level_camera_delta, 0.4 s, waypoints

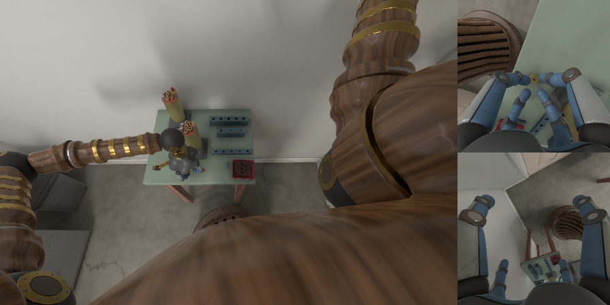R 668 403 284, 0 100 0, -93 0 -37, 195, tips 0 -110 179, 109 0 179, 0 109 179, -109 0 179. L -188 783 280, 0 100 -1, -95 0 32, 32, tips 0 30 177, 22 0 176, 0 -22 176, -22 0 176. Base. Camera 830, 0 90 43, 100 0 0

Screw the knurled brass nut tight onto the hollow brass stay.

R500500500 L500500500500500500504t500499502i506500503m500494503r494500503 B500500500
